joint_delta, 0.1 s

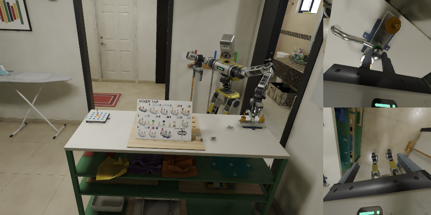R joints 108 13 -86 90 108 -97 79, 404 8 263, 0 0 -100, 0 -100 0, 110. L joints 26 119 -60 91 118 -62 145, 223 626 120, 0 0 -100, 14 99 0, 27. Torso joints 443. Base. Camera 1616 1708 927, -39 -81 -44, -91 42 3

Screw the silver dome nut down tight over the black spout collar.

L511497496500493495438488 B500500500
